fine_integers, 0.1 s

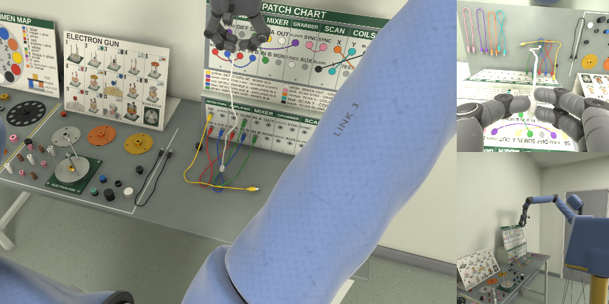R 768 -108 1344, 18 0 -98, -1 100 0, 4, tips 0 -15 159, 15 10 160, -15 14 161. Base. Camera 24 -310 1843, 63 19 -75, 29 -96 0
76838,-10817,134365,-191,29578,-42,448,0,-1493,15895,1517,1045,15983,-1517,1364,16100,0,0,0

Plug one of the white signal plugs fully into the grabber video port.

73589,-7841,134327,-218,29663,19,0,0,-935,15589,1517,725,15770,-1517,827,15854,3,-4,2
